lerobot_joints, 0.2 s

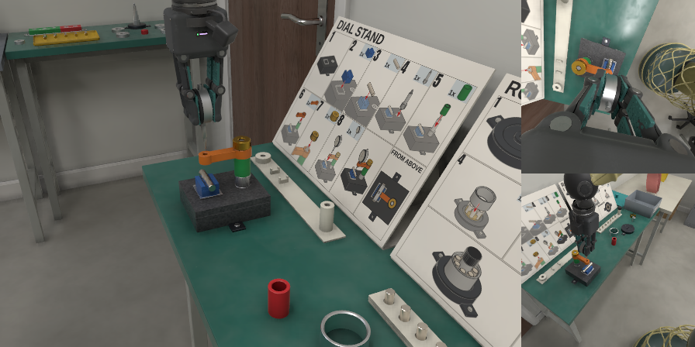R joints 146 17 37 105 -37 -60 140, 689 -53 192, 0 1 -100, -100 7 0, 21. Torso joints 486. Camera 450 -730 460, 39 79 -48, 89 -45 -1
{"j1.pos": 146.3, "j2.pos": 16.8, "j3.pos": 36.7, "j4.pos": 105.0, "j5.pos": -37.1, "j6.pos": -59.8, "j7.pos": 140.0, "grip.pos": 18, "t1.pos": 485.9}

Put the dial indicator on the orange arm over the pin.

{"j1.pos": 146.0, "j2.pos": 16.6, "j3.pos": 36.6, "j4.pos": 104.7, "j5.pos": -36.8, "j6.pos": -60.2, "j7.pos": 140.0, "grip.pos": 10, "t1.pos": 485.8}
